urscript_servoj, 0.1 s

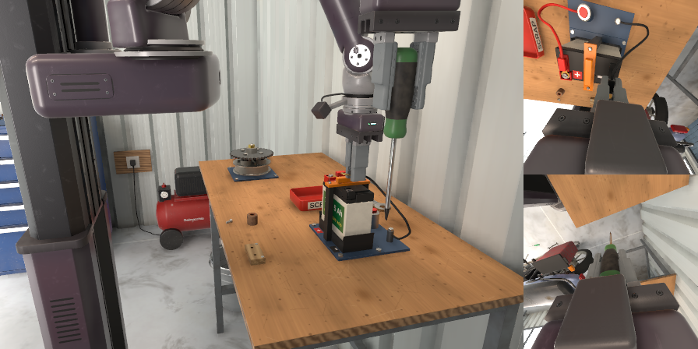R joints 30 -7 47 101 0 38 -112, 326 -344 345, 0 0 -100, 99 -15 0, 30. L joints -40 61 5 87 0 27 39, 410 -103 170, 0 -1 -100, 0 -100 1, 11. Torso joints 883. Base. Camera 63 -733 395, 23 92 -31, 97 -24 -1
servoj([0.5256, -0.1161, 0.8250, 1.7682, 0.0028, 0.6628, -1.9495]) # right
rq_move(174) # right
servoj([-0.6933, 1.0568, 0.0823, 1.5266, 0.0060, 0.4683, 0.6885]) # left
rq_move(225) # left
set_torso([0.883])
set_base([0.000, 0.000, 0.0000])

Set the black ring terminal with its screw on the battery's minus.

rq_move(255) # right
servoj([-0.6869, 1.0611, 0.0761, 1.5135, 0.0053, 0.4845, 0.6831]) # left
rq_move(235) # left
